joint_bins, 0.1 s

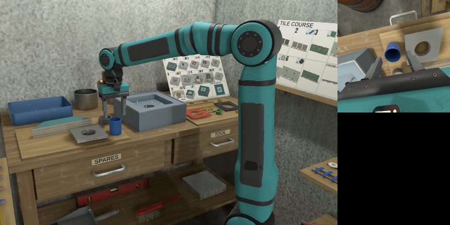R joints -25 1 105 0 74 25, 602 254 100, 0 0 -100, 0 100 0, 66. Camera -466 682 517, 79 -51 -34, -53 -85 3

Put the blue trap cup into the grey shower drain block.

128 128 130 128 126 128 153
